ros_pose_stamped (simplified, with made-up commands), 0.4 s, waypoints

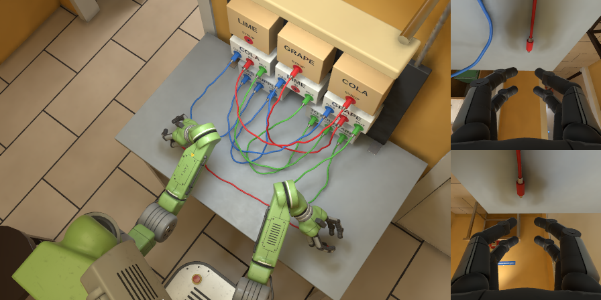R 504 -253 108, 3 -70 -72, 100 4 0, 28, tips 19 -22 147, 18 22 147, -18 22 146, -18 -22 147. L 506 396 119, 1 70 -72, -100 2 0, 28, tips 18 22 147, 18 -22 146, -18 -22 146, -18 22 146. Base. Camera 179 -243 1571, 24 28 -93, 60 -79 -9
right_pose: {position: {x: 0.5041, y: -0.2528, z: 0.1081}, orientation: {x: 0.642, y: 0.668, z: -0.260, w: 0.272}}
right_gripper: {position: 0.0275}
right_thumb: {thumb_x: 0.0188, thumb_y: -0.0217, thumb_z: 0.1471}
right_index: {index_x: 0.0184, index_y: 0.0218, index_z: 0.1467}
right_middle: {middle_x: -0.0184, middle_y: 0.0224, middle_z: 0.1464}
right_ring: {ring_x: -0.0184, ring_y: -0.0216, ring_z: 0.1466}
left_pose: {position: {x: 0.5055, y: 0.3962, z: 0.1185}, orientation: {x: -0.648, y: 0.662, z: 0.264, w: 0.268}}
left_gripper: {position: 0.0276}
left_thumb: {thumb_x: 0.0180, thumb_y: 0.0219, thumb_z: 0.1467}
left_index: {index_x: 0.0184, index_y: -0.0217, index_z: 0.1462}
left_middle: {middle_x: -0.0184, middle_y: -0.0220, middle_z: 0.1464}
left_ring: {ring_x: -0.0184, ring_y: 0.0219, ring_z: 0.1465}
base: {forward: 0.0000, left: 0.0000, turn_left: 0.000}

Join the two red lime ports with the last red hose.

right_pose: {position: {x: 0.4957, y: -0.2489, z: 0.0957}, orientation: {x: 0.645, y: 0.666, z: -0.261, w: 0.269}}
right_gripper: {position: 0.0274}
right_thumb: {thumb_x: 0.0188, thumb_y: -0.0223, thumb_z: 0.1470}
right_index: {index_x: 0.0184, index_y: 0.0222, index_z: 0.1467}
right_ring: {ring_x: -0.0184, ring_y: -0.0218, ring_z: 0.1467}
left_pose: {position: {x: 0.4978, y: 0.4332, z: 0.0953}, orientation: {x: -0.651, y: 0.659, z: 0.266, w: 0.267}}
left_gripper: {position: 0.0274}
left_thumb: {thumb_x: 0.0181, thumb_y: 0.0221, thumb_z: 0.1467}
left_index: {index_x: 0.0184, index_y: -0.0217, index_z: 0.1463}
left_middle: {middle_x: -0.0184, middle_y: -0.0213, middle_z: 0.1467}
left_ring: {ring_x: -0.0184, ring_y: 0.0211, ring_z: 0.1466}
base: {forward: -0.0001, left: 0.0000, turn_left: 0.000}
